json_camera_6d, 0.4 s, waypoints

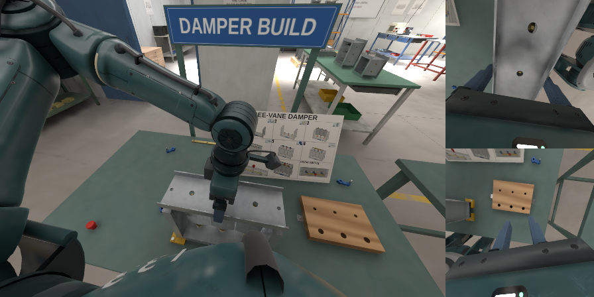R 471 95 271, -5 52 85, 99 -11 12, 35. L 1 117 368, -9 72 68, -19 66 -73, 99. Base. Head 11 42. Camera 573, 0 -74 -67
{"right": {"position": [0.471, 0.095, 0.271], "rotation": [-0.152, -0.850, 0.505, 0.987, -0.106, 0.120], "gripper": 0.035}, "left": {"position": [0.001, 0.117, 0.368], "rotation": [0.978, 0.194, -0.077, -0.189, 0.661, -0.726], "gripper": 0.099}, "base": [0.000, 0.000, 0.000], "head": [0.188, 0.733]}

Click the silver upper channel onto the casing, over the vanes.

{"right": {"position": [0.471, 0.095, 0.271], "rotation": [-0.152, -0.850, 0.504, 0.987, -0.106, 0.120], "gripper": 0.035}, "left": {"position": [0.001, 0.134, 0.382], "rotation": [0.978, 0.195, -0.077, -0.189, 0.661, -0.726], "gripper": 0.089}, "base": [0.000, 0.000, 0.000], "head": [0.188, 0.732]}
